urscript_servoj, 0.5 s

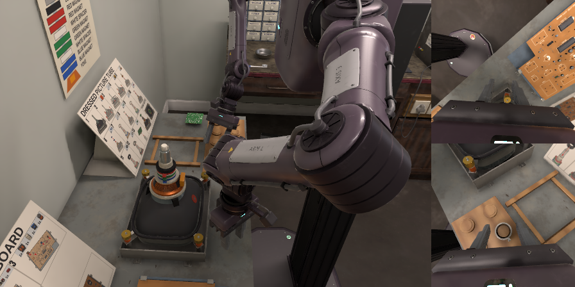R joints 62 61 -143 105 17 -11 -127, 283 -211 65, 31 45 -84, 83 -56 1, 57. L joints 77 74 -126 126 -49 -29 -97, 254 282 160, 0 0 -100, 76 66 0, 38. Torso joints 881. Base. Camera 322 775 834, -3 -79 -61, -100 3 2
servoj([1.0750, 1.0605, -2.4962, 1.8372, 0.2963, -0.1928, -2.2136]) # right
rq_move(122) # right
servoj([1.3509, 1.2865, -2.2074, 2.1914, -0.8518, -0.5037, -1.6955]) # left
rq_move(167) # left
set_torso([0.881])
set_base([0.000, 0.000, 0.0000])

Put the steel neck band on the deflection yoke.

servoj([0.9438, 1.0411, -2.3777, 1.7593, 0.2893, -0.1704, -2.2336]) # right
set_base([0.000, 0.000, -0.0003])
